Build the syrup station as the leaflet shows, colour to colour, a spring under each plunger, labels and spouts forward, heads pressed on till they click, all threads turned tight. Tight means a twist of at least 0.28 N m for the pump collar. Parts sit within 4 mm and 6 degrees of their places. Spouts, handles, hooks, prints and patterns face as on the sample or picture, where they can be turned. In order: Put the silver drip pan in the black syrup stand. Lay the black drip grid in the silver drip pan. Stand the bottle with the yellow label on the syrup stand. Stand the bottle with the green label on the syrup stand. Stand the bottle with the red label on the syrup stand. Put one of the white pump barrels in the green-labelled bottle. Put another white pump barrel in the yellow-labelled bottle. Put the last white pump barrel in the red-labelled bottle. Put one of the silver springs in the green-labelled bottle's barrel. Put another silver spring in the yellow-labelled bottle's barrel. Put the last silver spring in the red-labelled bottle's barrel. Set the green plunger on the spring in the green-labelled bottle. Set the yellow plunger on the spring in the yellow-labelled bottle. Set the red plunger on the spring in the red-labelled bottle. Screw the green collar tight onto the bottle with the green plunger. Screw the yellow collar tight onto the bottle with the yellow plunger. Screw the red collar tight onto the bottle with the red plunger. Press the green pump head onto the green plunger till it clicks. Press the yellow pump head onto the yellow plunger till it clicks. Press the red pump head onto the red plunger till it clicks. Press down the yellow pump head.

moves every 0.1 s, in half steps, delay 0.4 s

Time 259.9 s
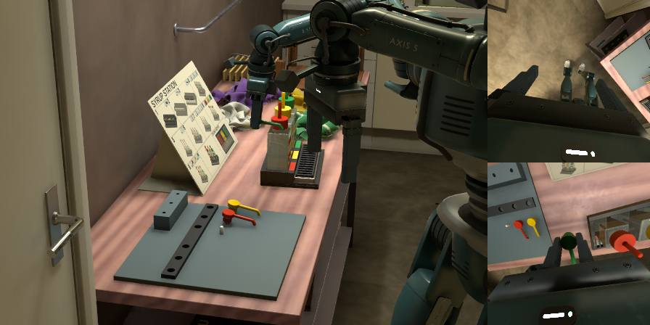C523 R511668728492600502519500598028e588598733 L534614522499600500468500595110e598572485

R531466597500498496500
R531468597500498496500
R533470597500498496500
R533474597500500496500
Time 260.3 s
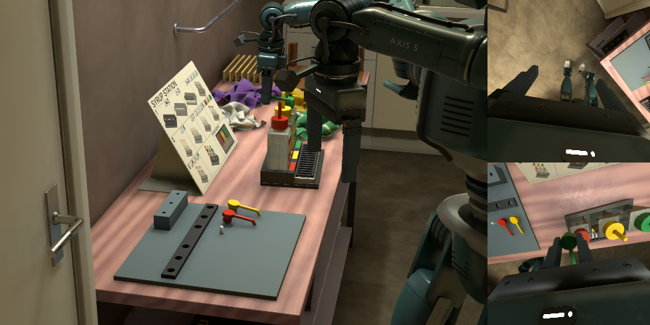C523 R518659749494600501518500598028e594597733 L534613522499600500468500595110e598572485

R533484597500500496500
R531494595
R528512583502498496500
R522528563
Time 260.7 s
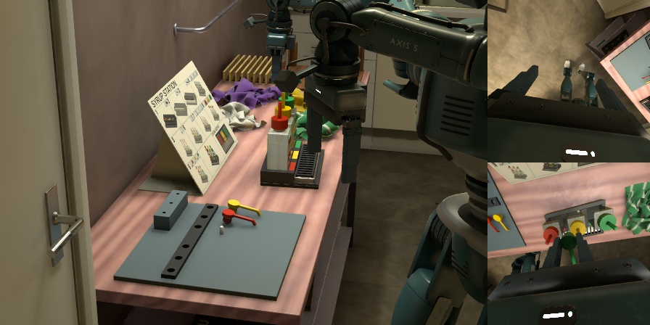C523 R526653770497600500517501599028e592597733 L534614522499600500468500595110e598572485

R513536538
R505534518
R500522506
hold
